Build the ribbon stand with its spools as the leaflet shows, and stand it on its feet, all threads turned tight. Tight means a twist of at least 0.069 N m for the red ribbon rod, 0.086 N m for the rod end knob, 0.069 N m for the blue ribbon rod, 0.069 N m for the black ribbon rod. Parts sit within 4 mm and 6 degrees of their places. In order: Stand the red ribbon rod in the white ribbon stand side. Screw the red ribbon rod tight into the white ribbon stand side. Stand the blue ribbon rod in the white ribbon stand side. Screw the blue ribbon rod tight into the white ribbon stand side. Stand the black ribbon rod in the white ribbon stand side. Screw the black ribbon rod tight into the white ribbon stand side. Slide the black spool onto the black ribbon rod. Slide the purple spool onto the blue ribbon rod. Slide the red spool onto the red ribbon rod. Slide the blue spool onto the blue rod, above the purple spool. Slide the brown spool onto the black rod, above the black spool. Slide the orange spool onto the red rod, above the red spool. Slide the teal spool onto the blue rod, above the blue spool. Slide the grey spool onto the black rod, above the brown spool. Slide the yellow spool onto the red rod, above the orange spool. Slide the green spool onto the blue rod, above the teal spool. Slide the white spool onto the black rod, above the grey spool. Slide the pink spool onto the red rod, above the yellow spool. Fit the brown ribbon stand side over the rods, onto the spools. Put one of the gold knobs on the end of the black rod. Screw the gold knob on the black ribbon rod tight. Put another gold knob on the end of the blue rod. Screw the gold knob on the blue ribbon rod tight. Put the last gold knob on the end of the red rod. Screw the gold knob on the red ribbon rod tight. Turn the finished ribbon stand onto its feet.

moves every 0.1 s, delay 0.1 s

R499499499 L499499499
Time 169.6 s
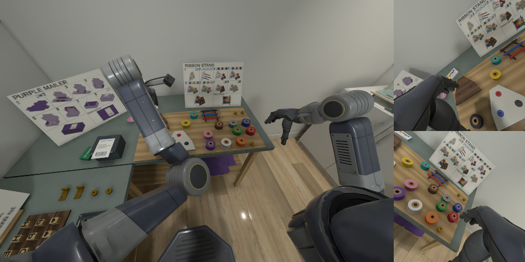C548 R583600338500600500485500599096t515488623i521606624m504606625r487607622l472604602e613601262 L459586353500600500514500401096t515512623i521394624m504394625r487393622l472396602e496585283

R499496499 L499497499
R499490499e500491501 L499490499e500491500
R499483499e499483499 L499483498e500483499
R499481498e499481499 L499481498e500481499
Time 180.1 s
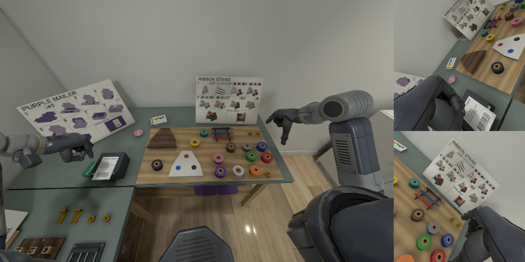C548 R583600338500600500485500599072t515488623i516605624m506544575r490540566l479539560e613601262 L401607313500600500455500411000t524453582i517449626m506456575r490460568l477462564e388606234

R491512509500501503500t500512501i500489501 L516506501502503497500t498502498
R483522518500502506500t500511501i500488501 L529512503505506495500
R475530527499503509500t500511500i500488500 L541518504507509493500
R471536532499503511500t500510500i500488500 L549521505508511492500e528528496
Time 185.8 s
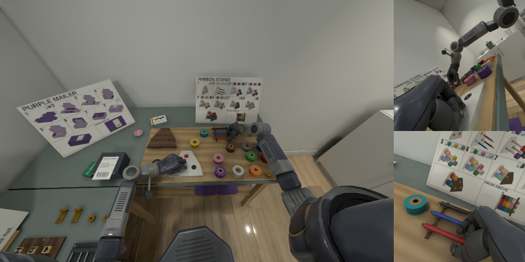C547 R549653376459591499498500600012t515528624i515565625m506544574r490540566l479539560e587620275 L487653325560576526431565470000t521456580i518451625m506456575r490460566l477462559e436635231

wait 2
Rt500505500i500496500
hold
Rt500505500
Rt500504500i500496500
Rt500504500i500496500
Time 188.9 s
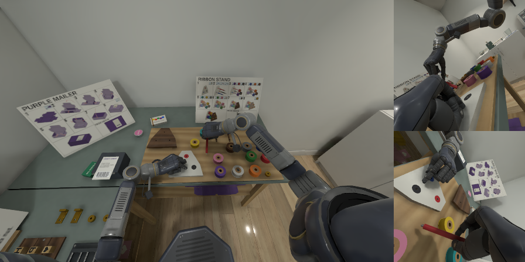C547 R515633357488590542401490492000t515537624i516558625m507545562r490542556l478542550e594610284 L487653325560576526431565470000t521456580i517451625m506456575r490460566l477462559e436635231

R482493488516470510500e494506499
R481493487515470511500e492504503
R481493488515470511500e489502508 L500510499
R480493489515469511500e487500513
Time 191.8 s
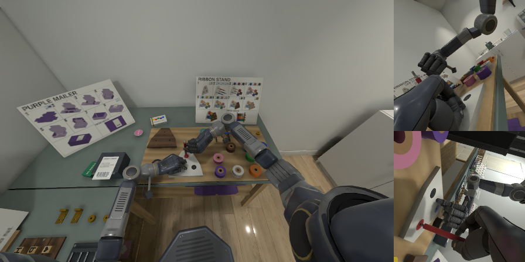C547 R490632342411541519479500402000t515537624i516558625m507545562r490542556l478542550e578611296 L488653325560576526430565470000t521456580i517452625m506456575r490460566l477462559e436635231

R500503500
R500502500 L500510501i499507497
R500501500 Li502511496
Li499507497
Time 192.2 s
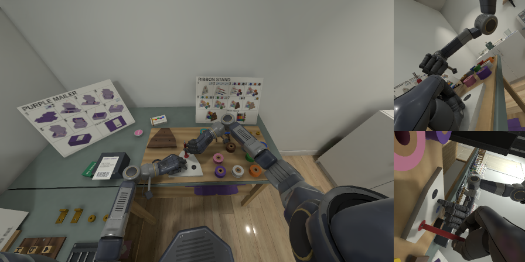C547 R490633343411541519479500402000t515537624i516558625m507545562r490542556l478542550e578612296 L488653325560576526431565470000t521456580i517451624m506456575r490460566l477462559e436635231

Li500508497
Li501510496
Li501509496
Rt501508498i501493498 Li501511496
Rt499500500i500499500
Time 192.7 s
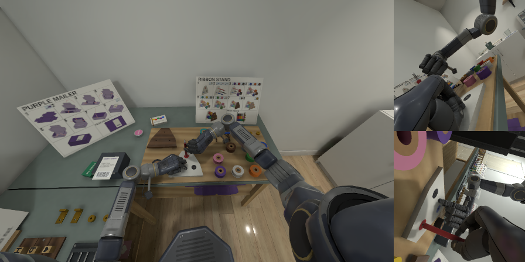C547 R490633343411541519479500402001t516535625i516557625m507545562r490542556l478542550e578612296 L487653324560576526431565470000t521456580i517451625m506456575r490460566l477462559e436635231

Rt500499500i500501500
Rt500498500i500503500 Li502512495
Rt500497500i499504500
R500500500499500500500t500496499i499505500m500500502r500499502l500499501
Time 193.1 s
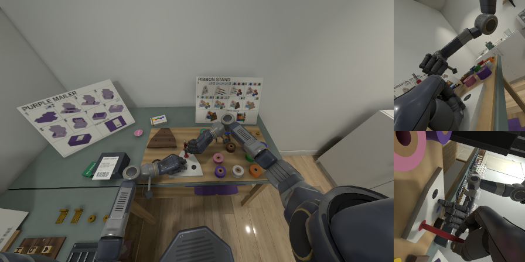C547 R490633343411541519479500402004t515532625i516558625m507545562r490542556l478542550e578612295 L487653325560576526431565470000t521456580i517453624m506456575r490460566l477462559e436635231

R500494500i499504500m500499507r500497503l501498505
R499482502500500500500m500499505r500498506l500498504 Li502510496
R499476502499501495500m500499507l501498506e506488509
R498478501496504485500t500501500i500501500m500501504r500500503e508480514
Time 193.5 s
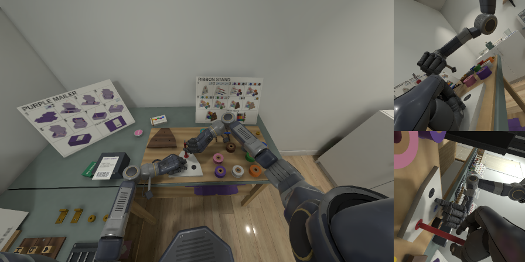C547 R490630343411541519479500402010t515529624i515564625m507544567r490540559l478540554e578611296 L488653325560576526431565470000t521456580i517453624m506456575r490460566l477462559e436635231

R497482500493507476500t500501500r500500502l501499504e506474519 Li501510496
R496486500492509472500m500500502r500500502e500468524
R495490500491510470500m499500502r500500502
R495492500489510470500r500500502
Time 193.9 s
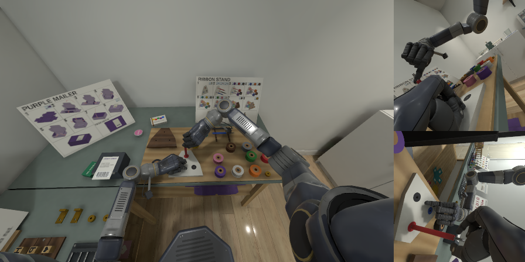C547 R489622343430568521470499405010t515529624i515565625m507545571r490540563l479539559e580600305 L487653325560576526430565470000t521456580i517453624m506456575r490460566l477462559e436635231

R495495501487511470500m500500502r500500502
R494497502486512471500
R494500502485513473500e467470519
R495502502486514475500
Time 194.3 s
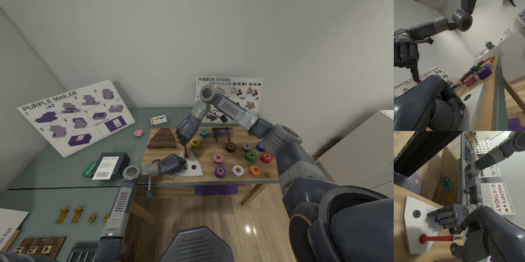C547 R489621343466593515456499410010t515529624i515565625m506544573r490540565l479539559e570585316 L488653325560576526430565470000t521456580i517453624m506456575r490460566l477462559e436635231

R497505502490515481500 Li501509496
R498509500495514491500
R500509500498510497500 Li501509496
R501505500 Li500508497
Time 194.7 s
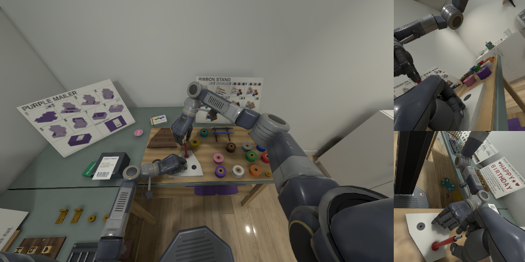C547 R488623343500600500436500423010t515530624i515565625m507544574r490540566l479539559e561579319 L488653325560576526431565470000t521456580i517453624m506456575r490460566l477462559e437635231

hold
Li501509496
hold
Rt499504500i500495500 L500511501
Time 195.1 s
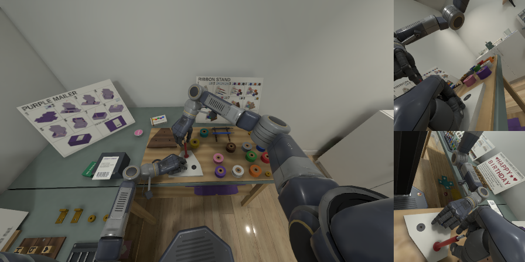C547 R488625343500600500433500426010t515530624i515565625m507544574r490540566l479539559e562580319 L488653325560576526430565470000t521456580i517452625m506456575r490460566l477462559e436635231

R500500500500501500500 Li502511495
Rt500504500i501495500
R501500500500501501500t501504500i501495500
R501500500500501501500t500504500i500495500 Li502513495
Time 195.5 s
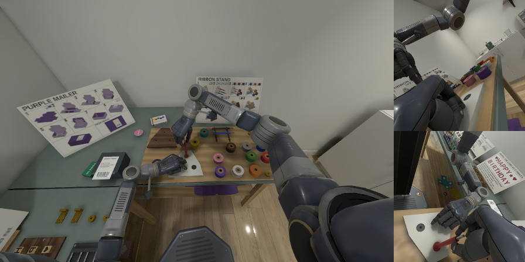C547 R488625343500600500432500426004t515533624i516560626m507544574r490540566l479539559e562580319 L487653325560576526431565470000t521456580i517451625m506456575r490460566l477462559e436635231

R500500500500501500500t500499500
Rt501505498i501494497 Li503514494
R500501500500501500500t501512496i502488495m500500497r500500497l500501498 Li502511495
R501501501500512500500t502518494i503484493l501500497
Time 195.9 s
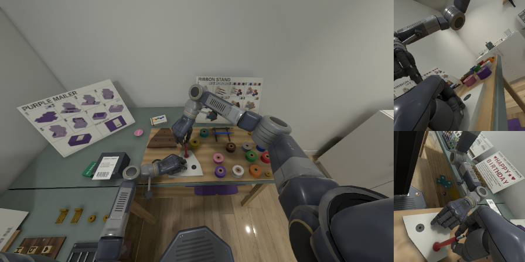C547 R488625343500600500431500427002t515533624i516557626m507544574r490540566l479539559e562580319 L487653325560576526431565470000t521456580i517452625m506456575r490460566l477462559e436635231

R501500501500532500500t502516494m500500497r500500497l501500497e532508491 Li502512495
R501500500500546500500m500500497r500500497l501501497 Li502512495
R501500500500551500500t502515495m500500497r500500497l501500497e541509484 Li503515494
R500500500500550500500m500500497r500500497l500500498 Li502513495
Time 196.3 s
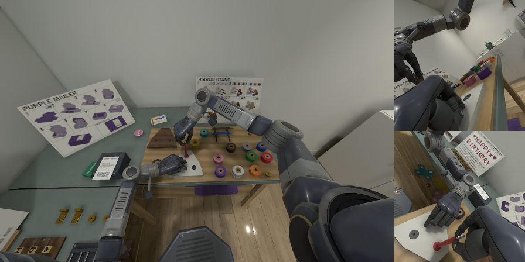C547 R488625344500600500412500453000t515536624i516557625m507544571r490540563l479539556e574584315 L488653325560576526431566470000t521456580i517451625m506456575r490460566l477462559e437635231

R500500500500546501500m500500497r500500497l500500498
R500500500501544501500
R500500500500543500500t504515495m500500497r500501498l500501498
R500500500500543500500
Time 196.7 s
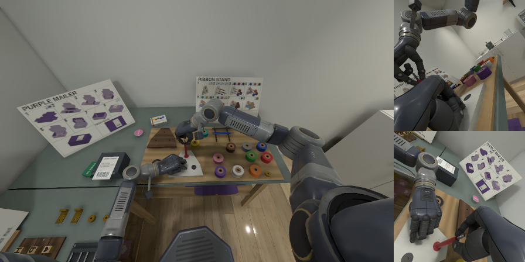C547 R488625343500600500405500531000t514536624i516557625m507544567r490540559l479540553e585584310 L487653325560576526431565470000t521456580i517452624m506456575r490460566l477462559e436635231

R500500500500545500500m500500497
R500500500500547500500r499501499l500501499
R500500500500549500500
R500500500500552500500
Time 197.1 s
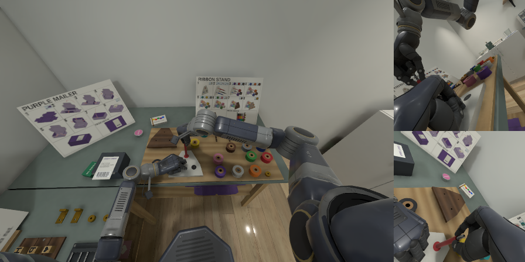C547 R488625344500600500446500584000t514536624i516557625m507545564r490541557l479540552e580586312 L487653325560576526431565470000t521456580i517452624m506456575r490460566l477462559e436635231

R500500500500554499500r500502499l500501499e448504512
R499500500500554499500 Li502511495
R499500500500553499500e445501505
R500500499499550499500e454476510
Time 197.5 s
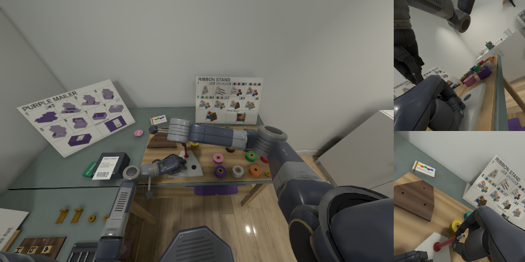C547 R488625344499600501522500598000t514535624i516557625m507545563r490542556l478542551e560589316 L487653325560576526431565470000t521456580i517452625m506456575r490460566l477462559e436635231

R500500499499545499500e463451514 Li502513495
R500500500499530499500e476459509
R500499500499513500500
R500499499499503500500
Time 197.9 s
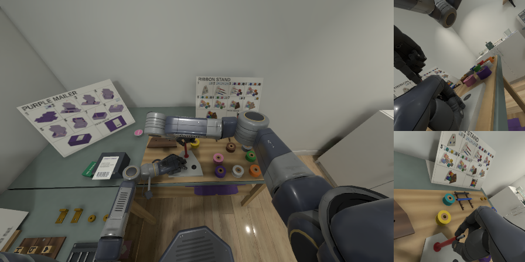C547 R488625344500600501575499566000t514536624i516557625m507545563r490543556l478542551e545575320 L488653325560576526431565470000t521456580i517451625m506456575r490460566l477462559e436635231

hold
hold
hold
hold
hold
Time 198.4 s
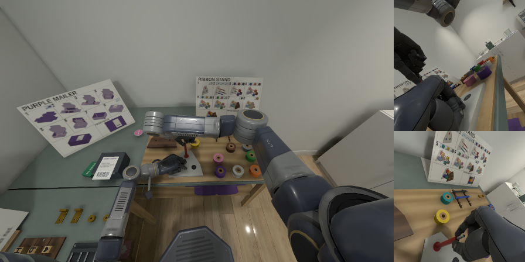C547 R488625343500600500577500564000t514536624i516557625m507545563r490543556l478542551e544575320 L487653325560576526431565470000t521456580i517452625m506456575r490460566l477462559e436635231

hold
Rt503509497i501491497e500495501
R499500499500496500500t500502500i500498500e502489502
R499499500500477500500t500499500i500501500e517473505
R500500500500457500500t500497500i500502500e534469505
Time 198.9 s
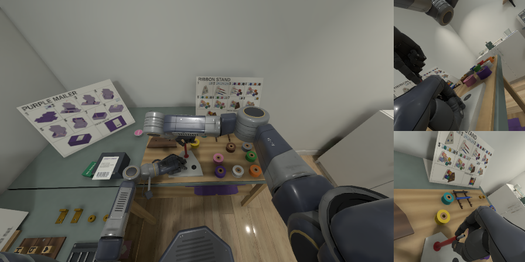C547 R488625343500600501575500566001t514535624i516558626m507545563r490543556l478542551e544572321 L487653325560576526431565470000t521456580i517452625m506456575r490460566l477462559e436635231

R501501499499449500500t500496500i500502499
R501500500499447500500
R501500500500446500500t500499500
R501500500500447501500i500501500m500500501r500500501l500500501e553498488
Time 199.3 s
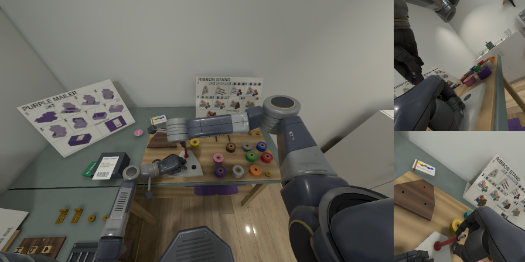C547 R488625343500600500502500600006t514532624i516561625m507545563r490543556l478542551e562563321 L487653325560576526431565470000t521456580i517452625m506456575r490460566l477462559e436635231

R501500501500450501500t501500500m500500502r500500503l500498504
R501500501500454501500t501499500r500500503e537493487
R500500501500458501500i500501500m500499507r500499504l501498505
R500499501500463501500i499501500m499500505r500500504l501499504
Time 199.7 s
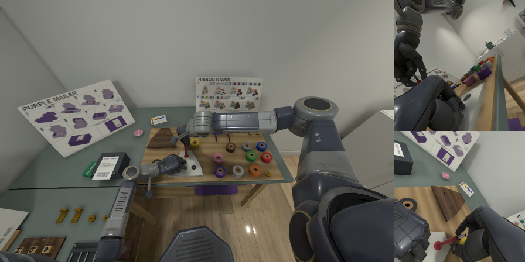C547 R488625343501600500434501575007t515532624i516562625m507544565r490543559l478540554e581561316 L487653325560576526431565470000t521456580i517452625m506456575r490460566l477462559e436635231

R500499501500466501500m500500503r500498505l501499504
R500499502500467501500m500500502
R500500502500466500500m500500502r500498503l500500502 Li502512494
R499500501500465500500r500500502e493535500
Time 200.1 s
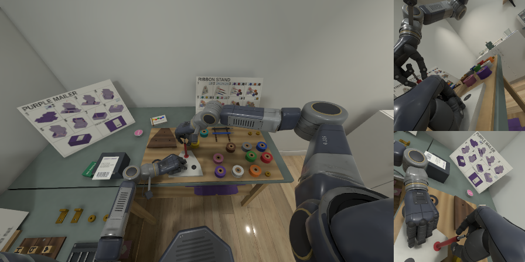C547 R488625343500600500408500538007t515531624i515563625m507544570r490541564l479539558e587563313 L487653325560576526431565470000t521456580i517452625m506456575r490460566l477462559e436635231

R499499500500463500500m500500502e484544501
R500500500500456500500m500500502r500500501e472536505 Li501511495
R500501500500450500500m500500502 Li500510496
R500501500500447500500m500500502
